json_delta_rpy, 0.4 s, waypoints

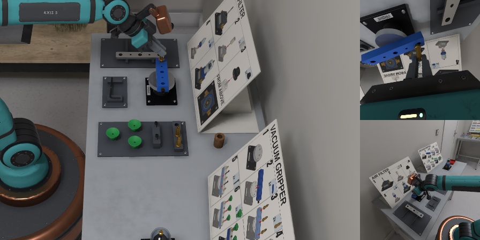R 546 75 122, 68 -4 -73, 5 100 0, 10. Camera 342 -1339 1370, 13 66 -74, 99 -12 7

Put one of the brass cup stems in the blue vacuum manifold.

{"arm": {"position": {"x": 2.0, "y": -0.3, "z": 8.0}, "rotation": {"roll": 0.8, "pitch": 2.9, "yaw": 0.0}, "grip": 0.00}}
